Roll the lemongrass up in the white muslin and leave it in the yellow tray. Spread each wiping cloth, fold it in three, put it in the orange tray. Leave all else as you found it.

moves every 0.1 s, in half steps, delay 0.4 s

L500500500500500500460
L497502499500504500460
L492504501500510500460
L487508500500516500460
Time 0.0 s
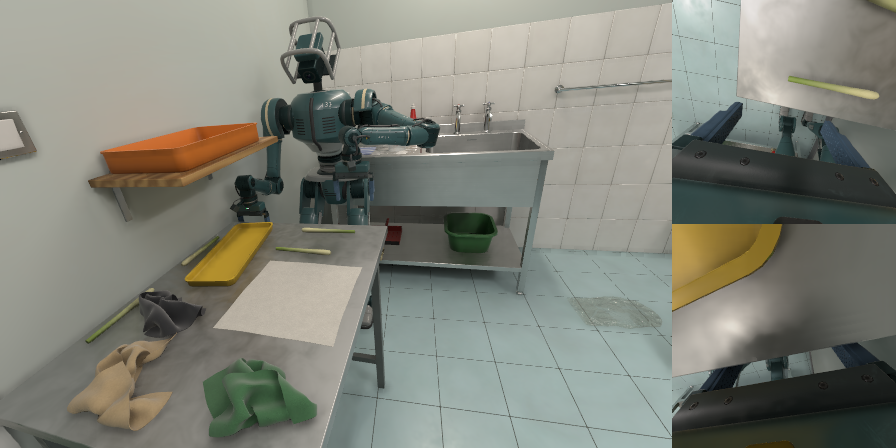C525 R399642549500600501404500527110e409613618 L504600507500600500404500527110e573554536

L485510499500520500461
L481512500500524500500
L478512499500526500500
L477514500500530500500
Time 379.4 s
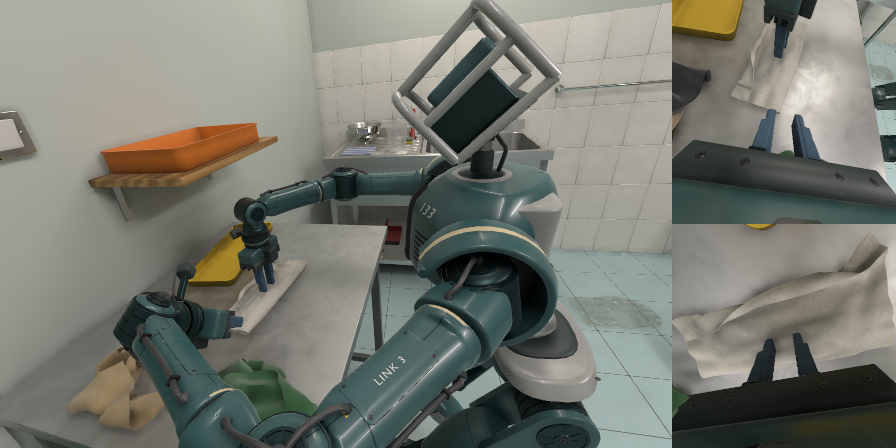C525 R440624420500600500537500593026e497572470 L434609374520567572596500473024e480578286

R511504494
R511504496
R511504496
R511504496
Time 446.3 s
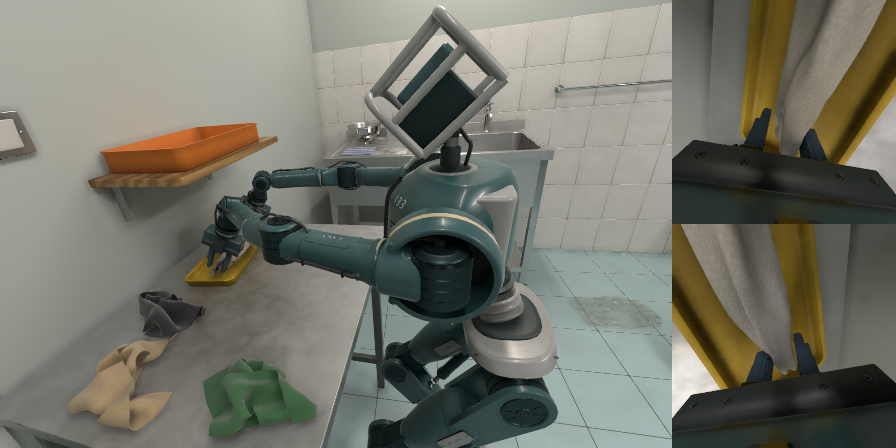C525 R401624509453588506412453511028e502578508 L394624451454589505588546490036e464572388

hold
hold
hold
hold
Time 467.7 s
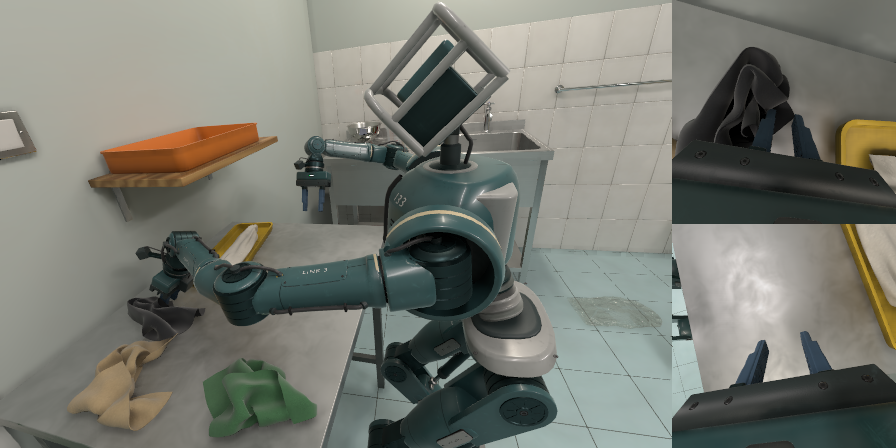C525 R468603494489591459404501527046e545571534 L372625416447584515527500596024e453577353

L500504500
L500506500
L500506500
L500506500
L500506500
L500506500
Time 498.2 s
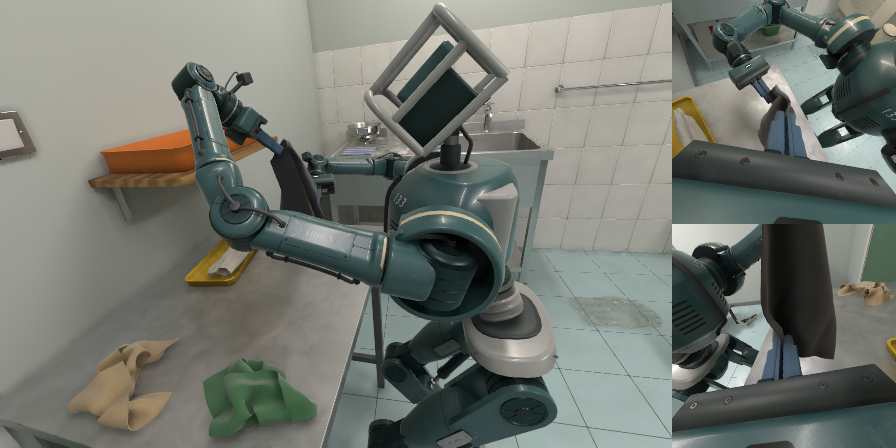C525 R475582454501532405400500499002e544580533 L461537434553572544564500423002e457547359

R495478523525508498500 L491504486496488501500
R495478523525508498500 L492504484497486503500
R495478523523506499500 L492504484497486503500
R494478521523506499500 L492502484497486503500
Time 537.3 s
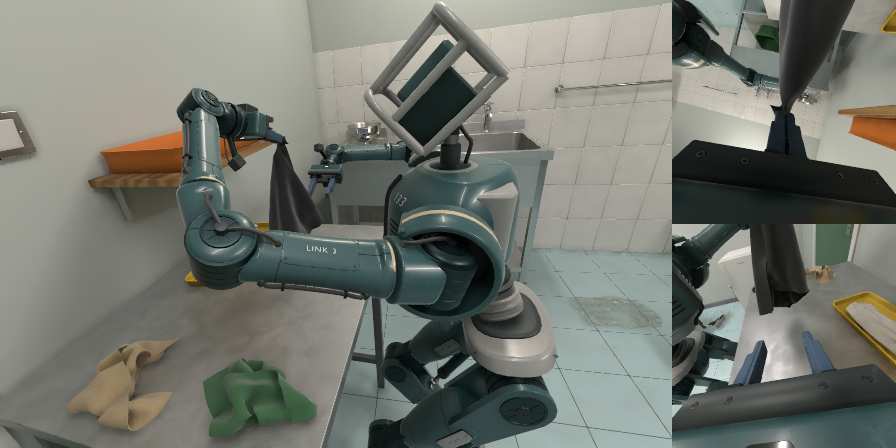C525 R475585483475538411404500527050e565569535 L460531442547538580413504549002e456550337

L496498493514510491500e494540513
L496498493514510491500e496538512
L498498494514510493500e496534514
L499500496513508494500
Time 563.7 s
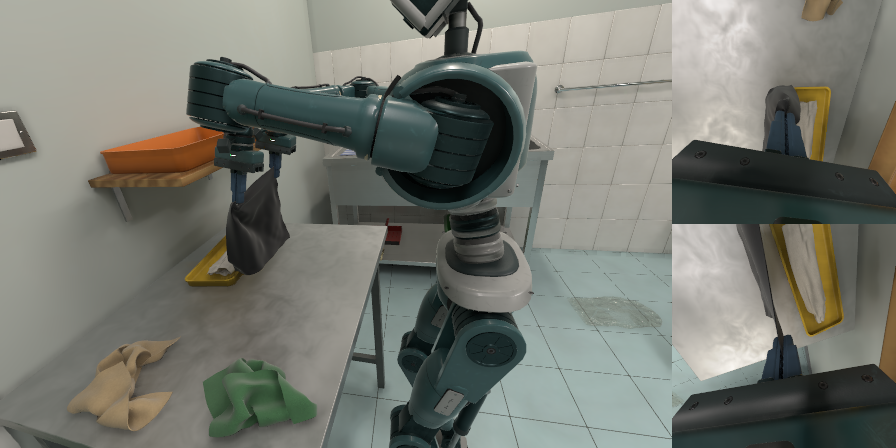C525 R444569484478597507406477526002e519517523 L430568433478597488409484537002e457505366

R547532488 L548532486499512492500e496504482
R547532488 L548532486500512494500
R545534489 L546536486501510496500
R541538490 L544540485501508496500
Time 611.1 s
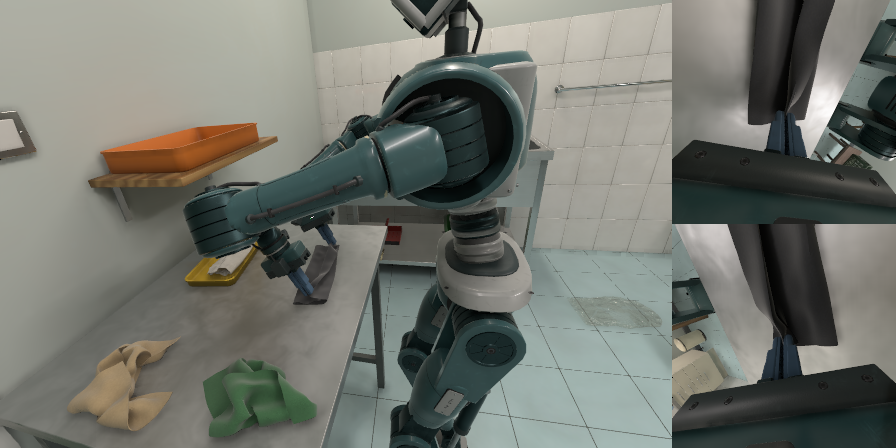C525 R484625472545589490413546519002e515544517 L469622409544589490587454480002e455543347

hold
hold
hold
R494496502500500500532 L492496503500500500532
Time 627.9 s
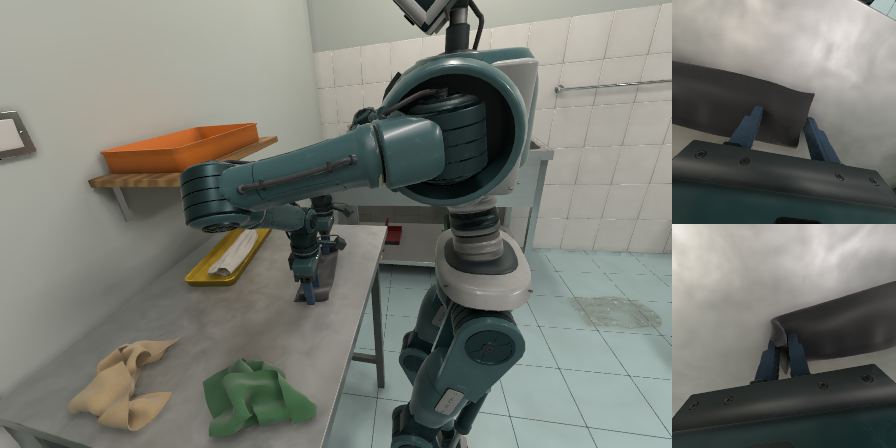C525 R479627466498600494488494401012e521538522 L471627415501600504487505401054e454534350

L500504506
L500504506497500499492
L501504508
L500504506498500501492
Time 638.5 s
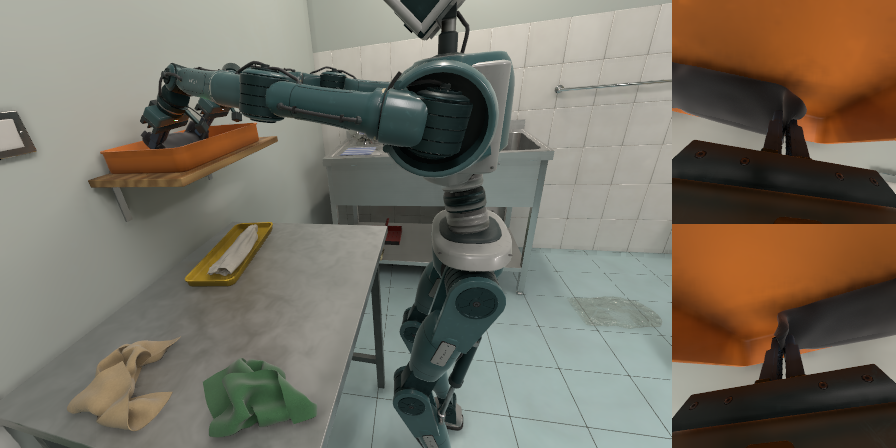C525 R383532509430570515476497403006e495507513 L371531464432570524470504405007e465505403

hold
L501500497
R501498497
hold
R500500500
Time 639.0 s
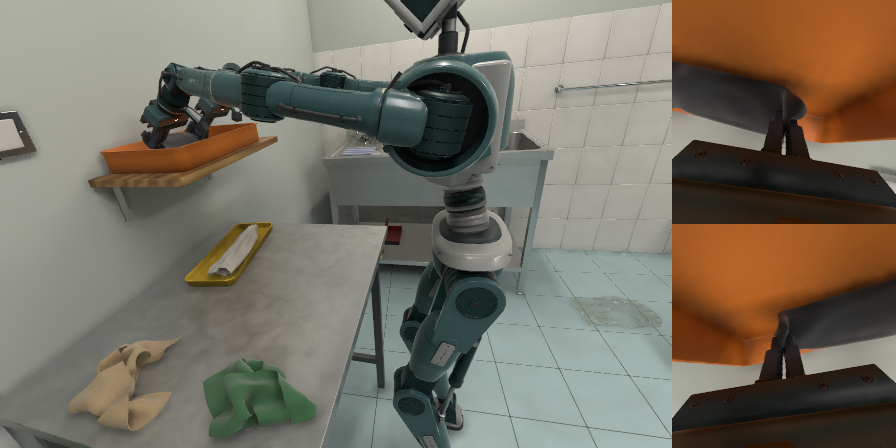C525 R383532509430570515476497403006e495507513 L371531464432570524470504405007e465505403

L500500500
hold
hold
hold
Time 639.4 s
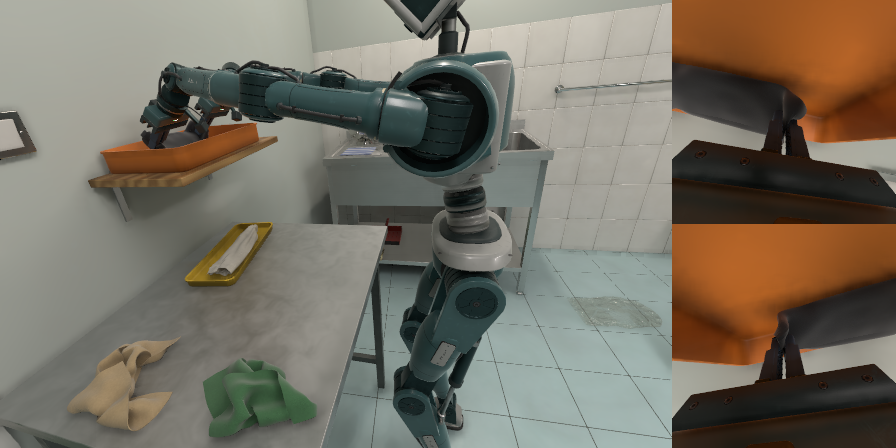C525 R383531509430569515476497403006e495507513 L371531464432570524470504405007e465505403

R498504501 L498504501
R496508501 L496508501501502502500
R494512502499500503500 L496512501
R494514500 L494514500501500502500
R494516502501500502500 L494516502501500504500
R494516502501500504500 L495516504
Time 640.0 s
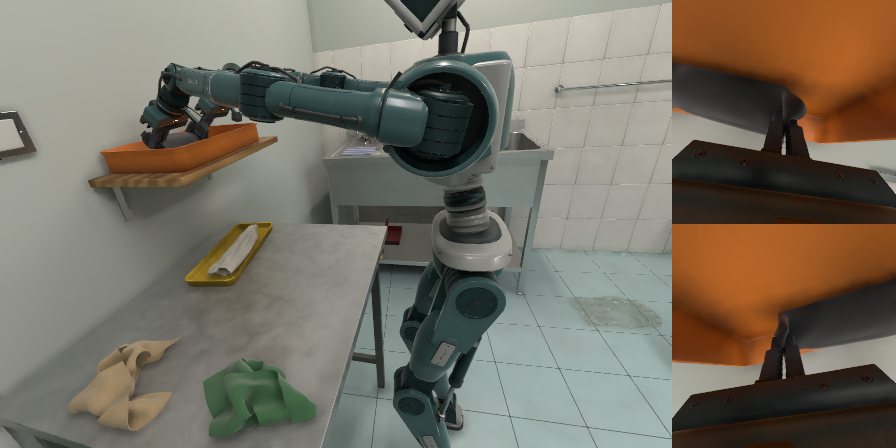C525 R383532509430570515476497403006e495507513 L370532464432569525469504405007e464505402

R494516502 L492516501501500502500
R494514502501500502500 L492514503501500502500
R494512502 L494512502
R496512501 L496508501501500502500
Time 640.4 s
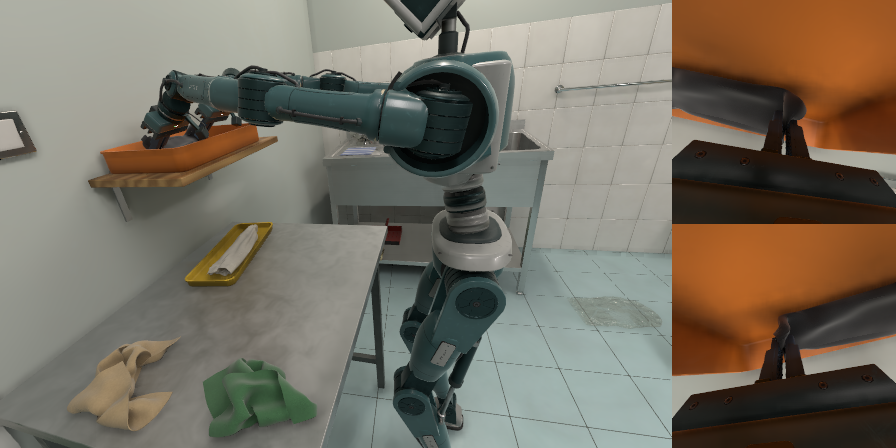C525 R382535509428568515477496403006e495509514 L369535464431568525469504405006e464507402

hold
hold
L500502500
hold
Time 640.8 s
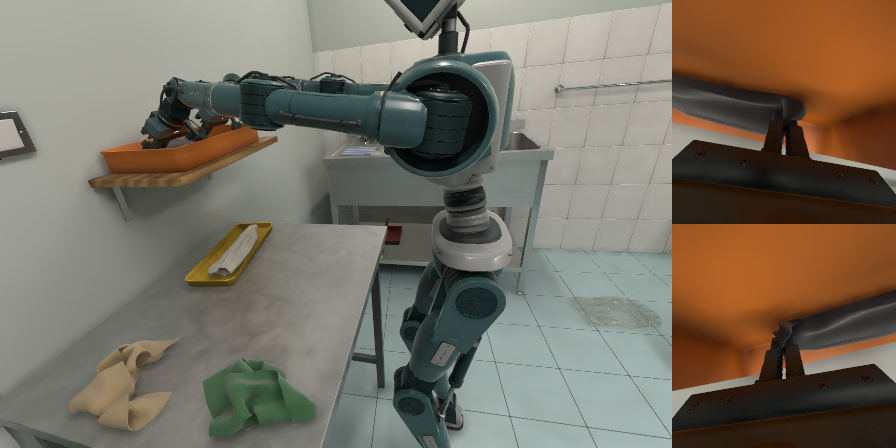C525 R381538509427567515477496403006e494511513 L368538465430567525469504405007e464509403

R498502501501500502540 L499502498500500500540
R501500504501500502540e505490509 L499500496500500500540
R503498509500500500540e505492509 L497498492500500500539
R504494511 L499496490
R506496511 L500494487
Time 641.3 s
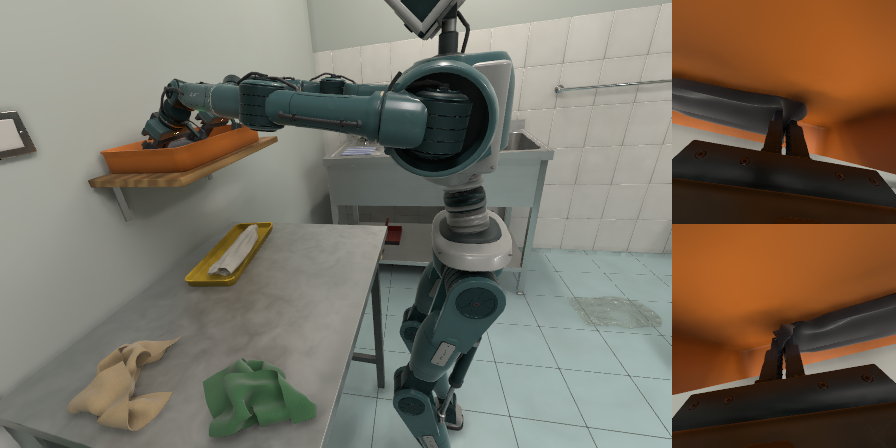C525 R380538509427567515477496403009e494511514 L368538465430567525469504405011e464509402

R505496509 L498496488e497490486
R505496509 L499496490
hold
hold
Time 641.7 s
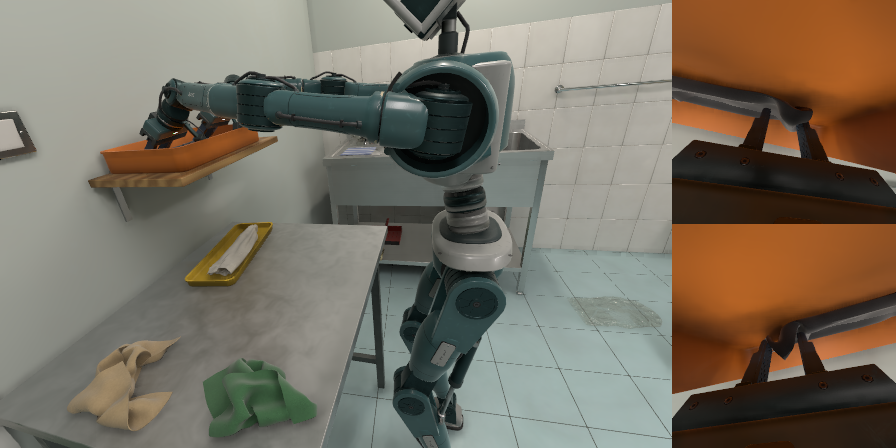C525 R381538511427567515477496403045e495510516 L368538463430567525469504405047e463508400

L500502500
hold
hold
hold
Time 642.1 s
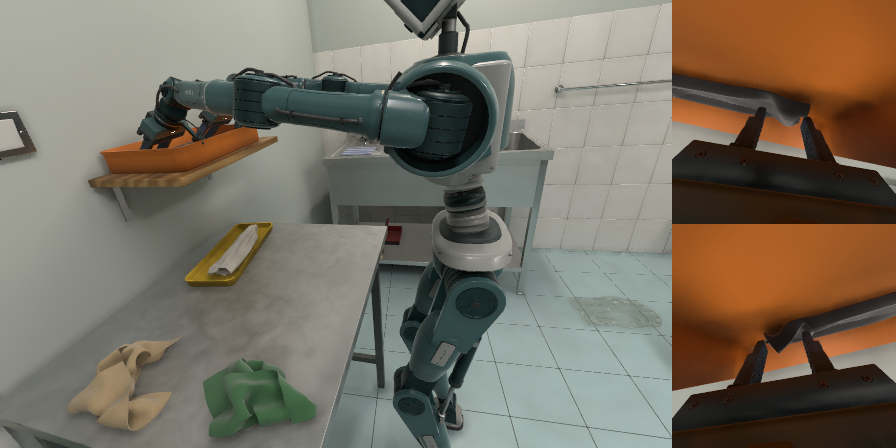C525 R382537513427567515477496403049e496510517 L368537461430567525469504405050e463507398

R509476497 L510478499
R521454495 L521454495
R529442492 L528440490
R527448493 L526446491500502500500
R515470495499500498500 L513468495
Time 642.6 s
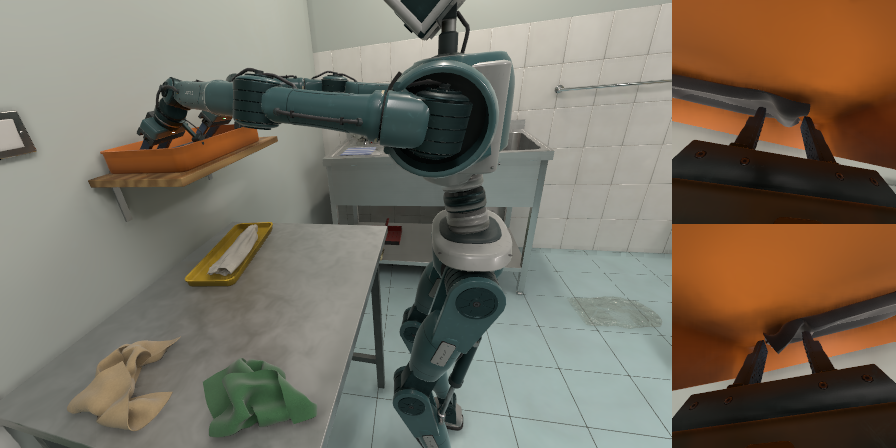C525 R382536512427567515477496403049e496509518 L368536461430567525469504405050e463506397

hold
hold
hold
R500500500
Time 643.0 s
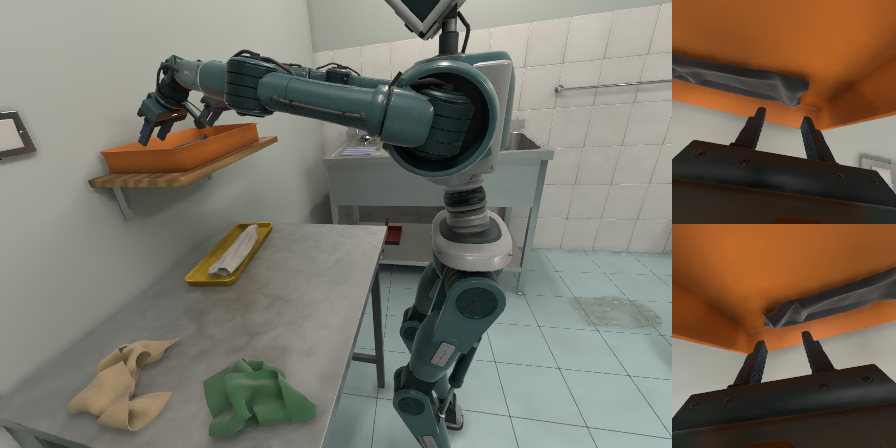C525 R388525511427567515477496403049e499504522 L373525460430566526468504405050e463500392

hold
R498502501500500500492 L499502503500500500492
R489508499503502501500 L492510507499498503500
R479516501503504503492 L483518512497496503492
R469526502505506502492 L477524519498494505492
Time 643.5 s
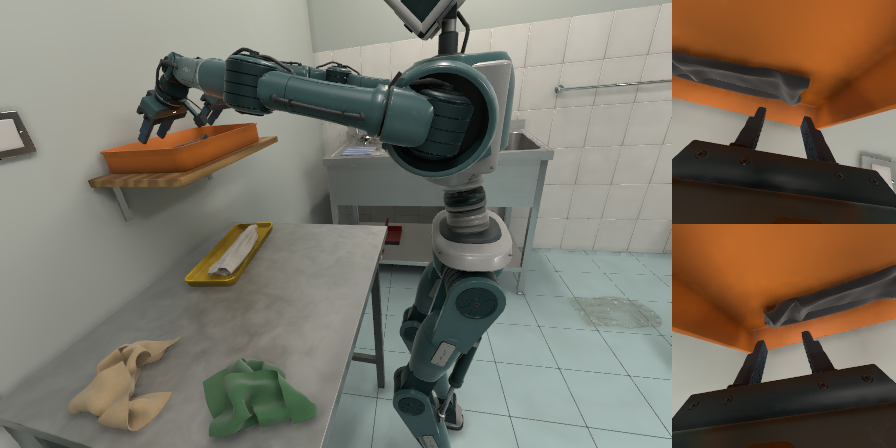C525 R387526511427567515477496403049e499504521 L373525460430567526468504405050e463500392

R463530504505506502493 L473528520498494505492
R469534502505504502500 L477536514497494503500
R480540505 L484540510499496503500
R487536505 L489536506
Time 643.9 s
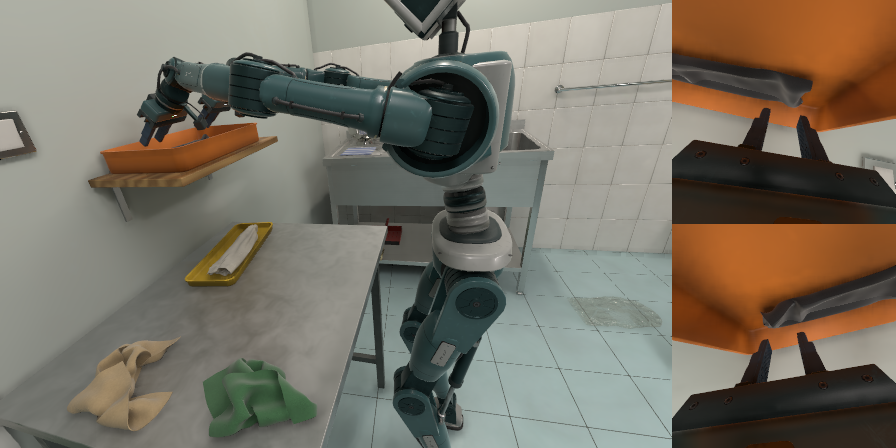C525 R384529511427566518474498403033e496506517 L370528462428565523471502404034e464503398

R491530503501500502500 L492530503
R496516501 L496516499
hold
hold
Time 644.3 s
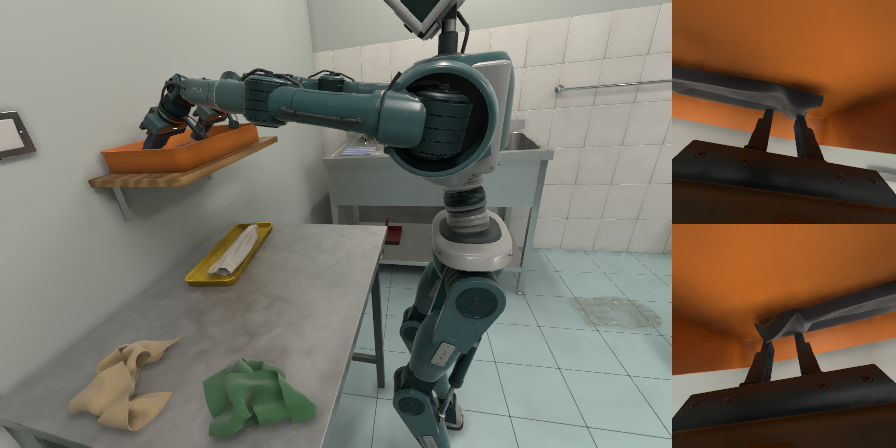C525 R379537512427565521473500404030e493510510 L366536465426565520474500404030e465509407

R500500500
L500500500
hold
R500502500 L500502500
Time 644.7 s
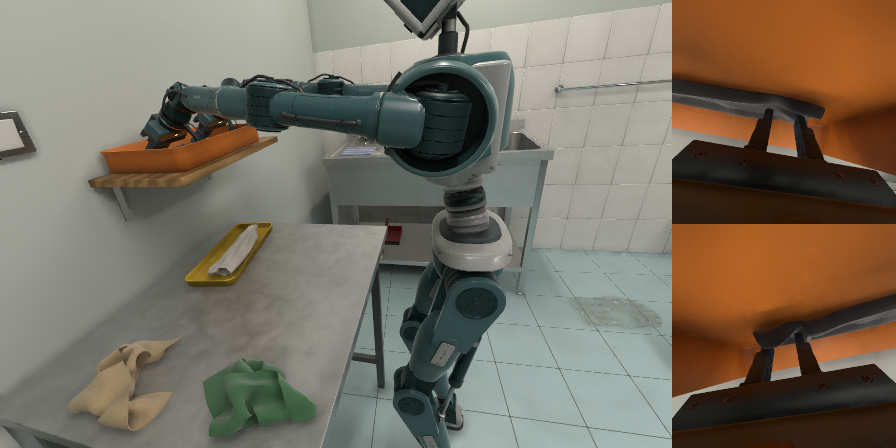C525 R378539512426564521473500404030e493511510 L366539464426564520474500404030e465510407

hold
R500502500
R500502500
R501504502
R501504504 L499502496
R502502506 L498502494
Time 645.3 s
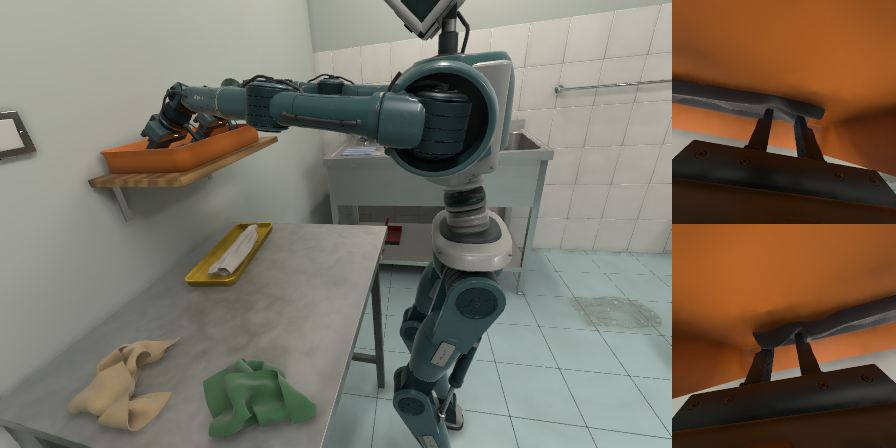C525 R378539512426564521473500404030e493512510 L366539464426564520474500404030e465510407

R502502506 L497502492
R502502506 L497500492
R501502508 L497500492
R501502508 L497500492
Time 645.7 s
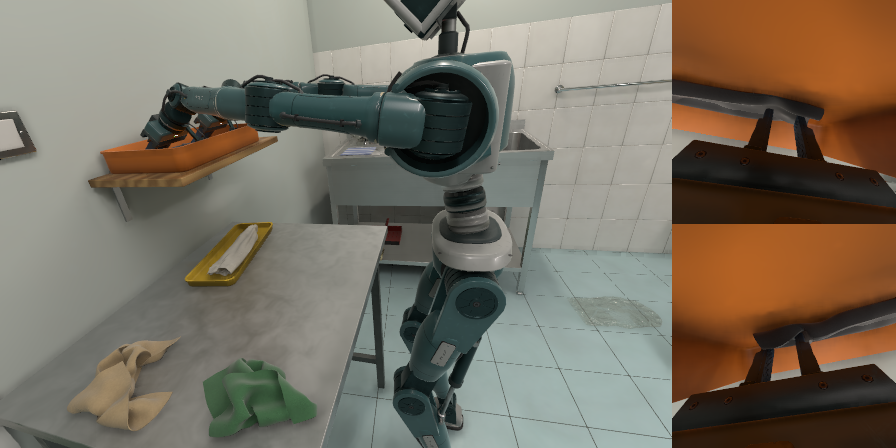C525 R378540513426564521473500404030e493512511 L365539464426564520474500404030e465510406

hold
hold
hold
hold
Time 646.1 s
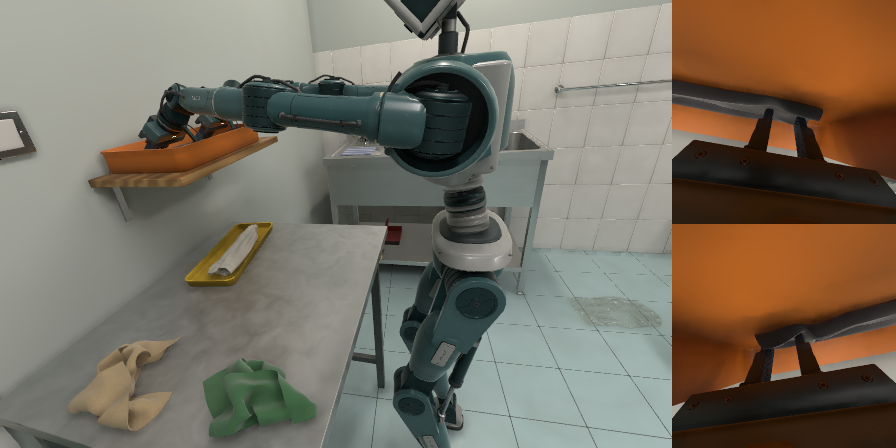C525 R379540514426564521473500404030e494512512 L365539462426564520474500404030e464510404

R512480498 L509482497
R521458495 L521460495
R533442491499500498500 L532442489
R542440486499500496500 L542438488499502496500
R548440486498500494500 L547440484498502494500
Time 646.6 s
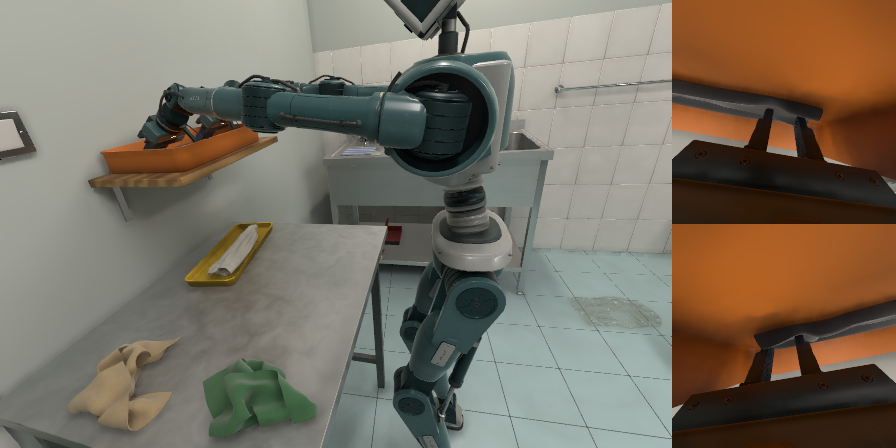C525 R379540514426564521473500404030e494512514 L365539462426564520474500404030e464509403

R552446484497500492500 L552446486497502492500
R547454484497498491500 L549456488497500492500
R538466487497498492500 L537468490497500492500
R521482493 L519482494
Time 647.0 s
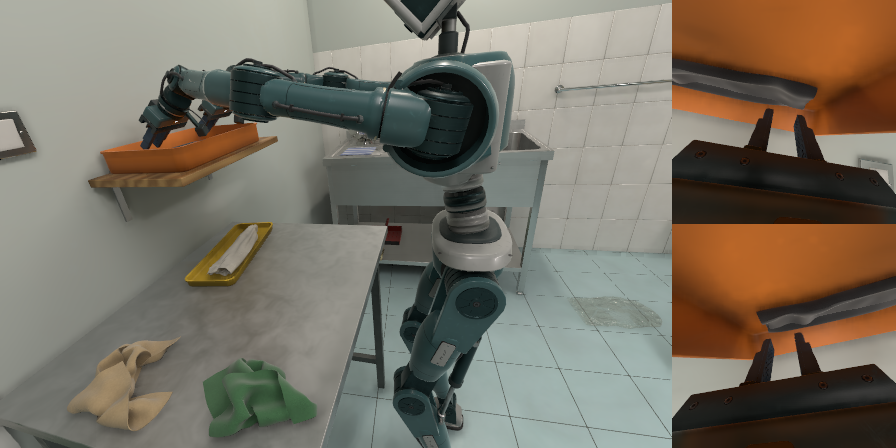C525 R386528512427565521473500404030e499505521 L372527460427565520473500404030e463500392

R506496498
L500502500
hold
hold
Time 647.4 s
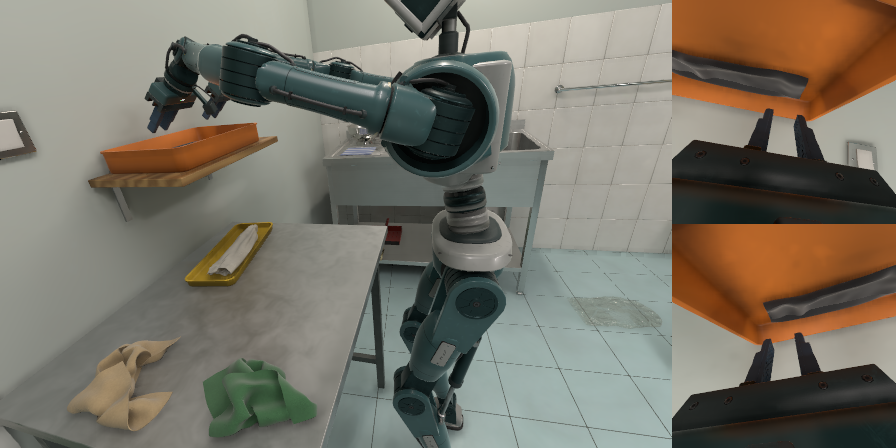C525 R395519510430569519473500404030e502500525 L382518457430569520473500404030e464495387

L500500500
R502500499500500500514 L502500499e503492497
R513498495499502498500 L517500494503496497500
R527496493499504496500 L532496489504494494500
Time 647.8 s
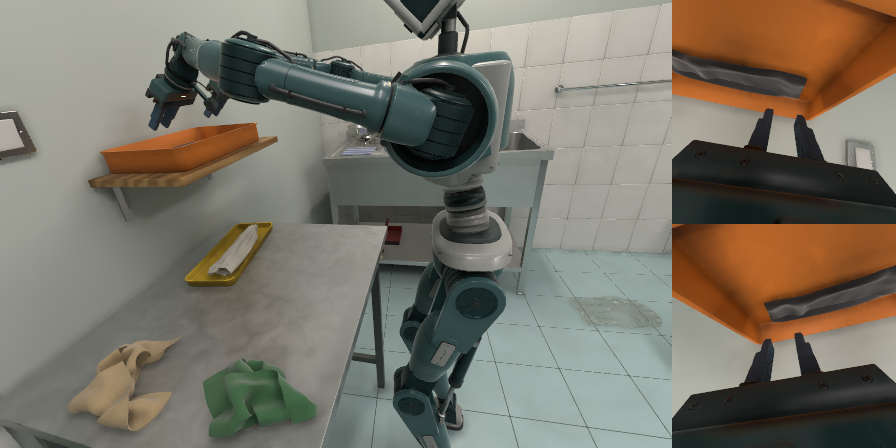C525 R396519510431569519473500404030e502500525 L382518457431569520473500404030e464495387

R536496488497504497500e517486519 L544494485504492492500
R540496486496502495500 L550496485504492492500
R545496489496502495500 L556496483506490492500
R548496486494504496500 L559494480507490489500
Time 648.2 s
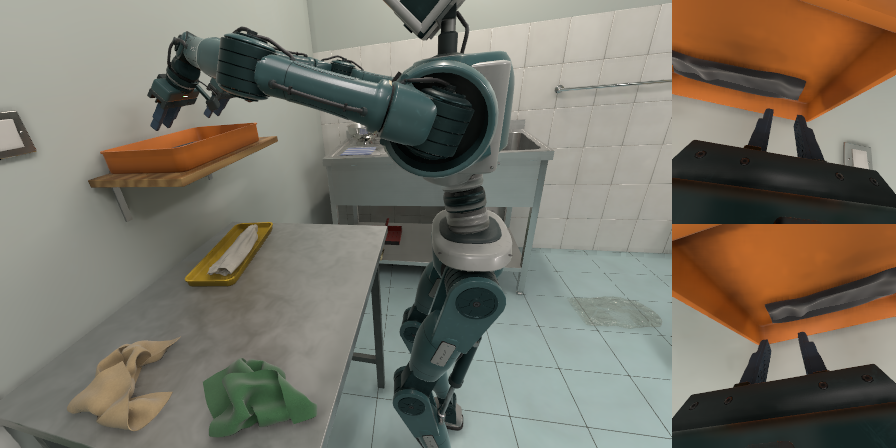C525 R398519509432570520472500404044e503500527 L385518456432570519475502403030e464493384

R553496482494504494500 L564494478507490489500
R557494481494504494500 L569494479507488489500e510480463
R561494481494506494500 L576494476508486487500e512478462
R567494479494506494500 L582494474507486485500e512482462
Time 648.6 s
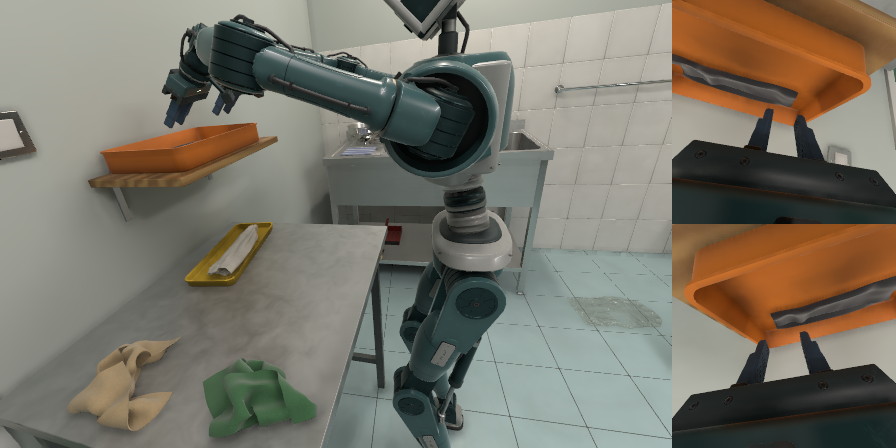C525 R408518506434573519469497405044e507497532 L397517453435574517482507402030e465490376

R571494478493506492500 L586494473509486484500e512486462
R573492477493506492500 L586496473509484484500e514486466
R576494476493506492500 L574502477509478484500
R578496475490508491500 L561510479511474482500
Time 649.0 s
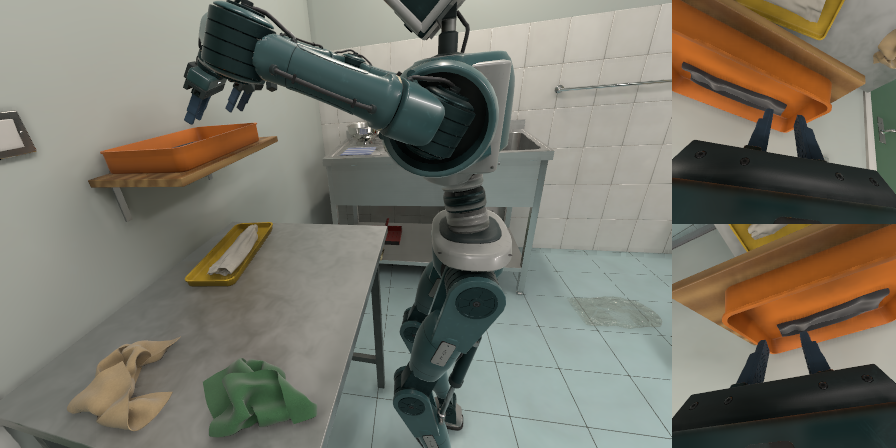C525 R421516502438576518466494406044e512496537 L413515448439578516492514401030e467486368

R567500479488512489500 L544516485511470482500
R555508481488516489500 L534520488511468482500
R544518485486520490500e507492502 L530524490511466483500
R537522485483524489500e503498501 L532524489511466483500
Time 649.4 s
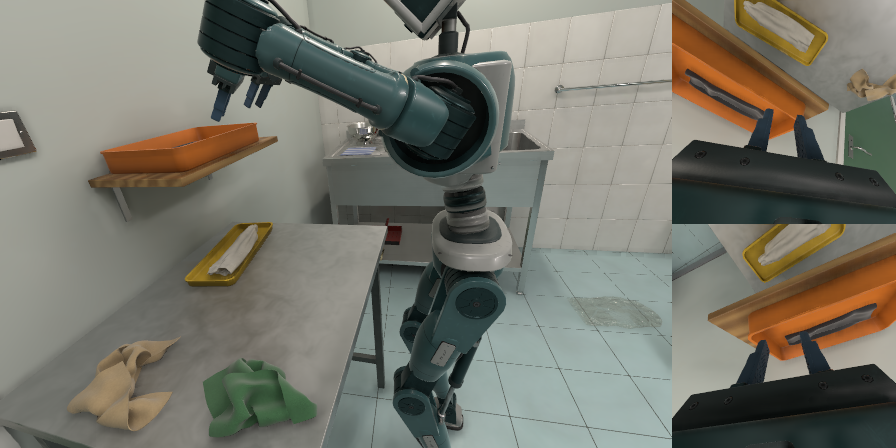C525 R438515498443580517460491409044e517494541 L429516442446583514509522403030e470484362

R535524486483526489500e497502499 L532522489513466483500
R533524485483526489500 L532522487513466481500
R533526486483526489500 L532524487511466482500
R533524486483526489500 L532522489511466483500
